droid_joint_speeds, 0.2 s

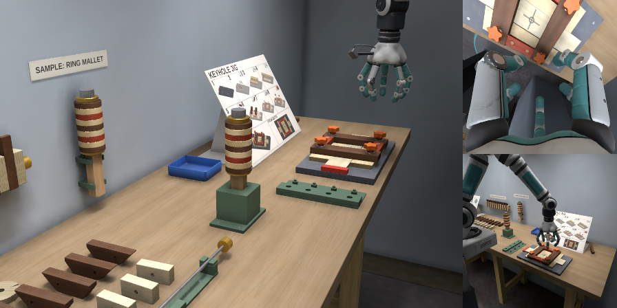R joints 43 20 120 0 40 71, 387 -309 1029, 0 0 -100, -42 -91 0, 81, tips 0 -47 147, 46 -15 147, 28 38 147, -30 41 146, -45 -14 147. Torso joints 777. Base. Camera 182 1109 1309, 42 -85 -32, -90 -44 -1

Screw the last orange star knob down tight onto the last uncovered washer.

done
